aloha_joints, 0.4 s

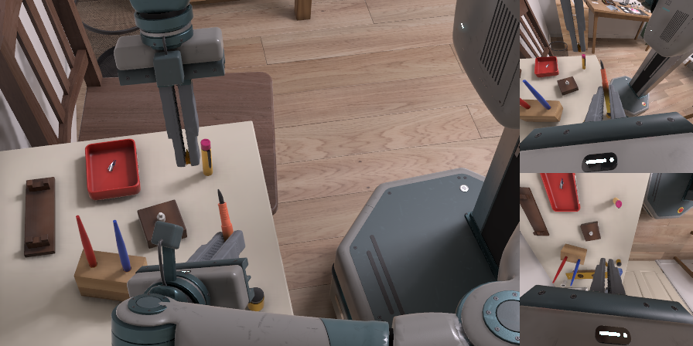R joints 108 7 -92 78 -65 75 -9, 620 137 997, -1 36 -93, -98 18 9, 7. L joints 100 48 -103 71 153 -97 103, 593 262 958, -44 -70 -56, -90 32 30, 13. Torso joints 558. Base. Camera 681 789 1787, -15 -60 -79, -97 24 0
[1.744, 0.839, -1.796, 1.237, 2.671, -1.684, 1.802, 0.10, 1.887, 0.130, -1.603, 1.358, -1.133, 1.301, -0.150, 0.05, 0.558, 0.000, 0.000, 0.000]

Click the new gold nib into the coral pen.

[1.745, 0.839, -1.796, 1.237, 2.671, -1.685, 1.803, 0.00, 1.799, 0.182, -1.424, 1.434, -1.178, 1.239, -0.782, 0.00, 0.558, 0.000, 0.000, 0.000]
